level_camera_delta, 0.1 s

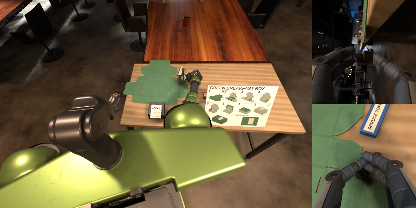R 141 994 930, -13 77 63, 99 5 13, 0, tips 0 -3 144, 12 5 146, -12 5 146. L -402 1015 786, 48 4 88, -2 100 -3, 34, tips 0 27 145, 12 -25 146, -12 -25 146. Base. Camera 1817, -6 82 56, 100 7 0

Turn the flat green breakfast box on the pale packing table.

R497503497500500500500t500501500i500500499m500500499 L502500503500500500499t500500500i500500500m500500500 B500500500
